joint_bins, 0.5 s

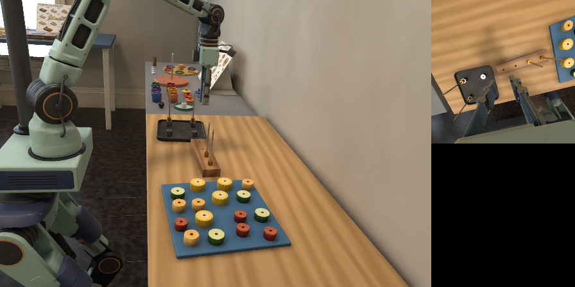R joints -28 22 -1 89 1 69 27, 480 233 209, 0 1 -100, 0 -100 -1, 36. Torso joints 344. Base. Camera 278 -940 578, 20 89 -42, 98 -17 9

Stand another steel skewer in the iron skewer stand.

159 110 118 156 131 117 86 67 128 128 128 128
